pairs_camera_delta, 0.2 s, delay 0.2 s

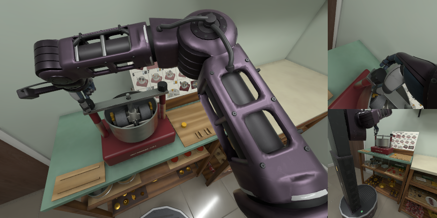R -255 -20 414, 0 69 72, -51 -62 59, 54, tips 12 6 104, 21 72 106, 5 71 106, -8 34 52, -18 33 46. Base. Head -8 46. Camera 1395, 0 -69 -72

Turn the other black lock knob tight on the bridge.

position x=+0 y=+2 z=+1 rotation rx=+0.0 ry=-21.6 rz=-22.5 grip=-1 thumb thumb_x=+0 thumb_y=+1 thumb_z=+0 index index_x=-1 index_y=-1 index_z=+0 middle middle_x=+0 middle_y=+0 middle_z=+0 ring ring_x=+0 ring_y=+0 ring_z=+3 little little_x=+0 little_y=-1 little_z=+2
